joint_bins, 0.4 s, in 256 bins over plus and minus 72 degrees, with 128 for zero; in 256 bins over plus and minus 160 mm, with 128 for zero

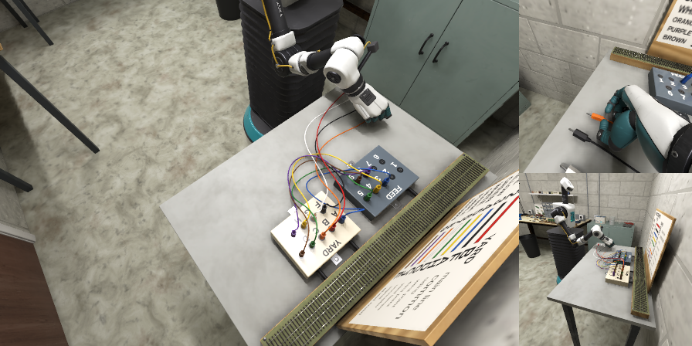R joints 34 5 104 27 -91 19, 587 -163 17, 0 47 -88, 100 0 0, 5, tips 17 32 107, 18 62 108, 6 43 74, -10 40 66, -21 39 59. Torso joints 270. Base. Camera 829 -791 694, -40 26 -88, 62 78 -5

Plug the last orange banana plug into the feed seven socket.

127 128 127 128 130 127 15 128 128 128 128 128 128 128 128 128 128 128 128 128 128 128 128 128 128 128
